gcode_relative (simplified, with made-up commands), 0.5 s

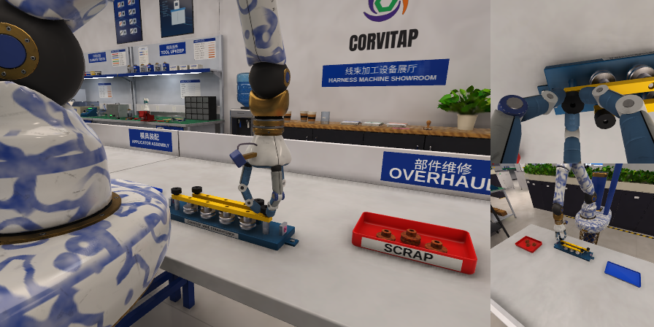R 405 -112 895, 1 0 -100, 62 78 1, 19, tips 0 -17 146, 16 8 146, -15 9 146. Base. Camera -94 -361 1111, 84 50 -22, 52 -86 0

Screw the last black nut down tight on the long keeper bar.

G91 G1 X-0.2 Y-0.5 Z-0.1 A0.2 B0.4 C-62.4 S4.1
M100 (thumb) 0.0 0.3 -0.9
M100 (index) -0.3 1.5 0.8
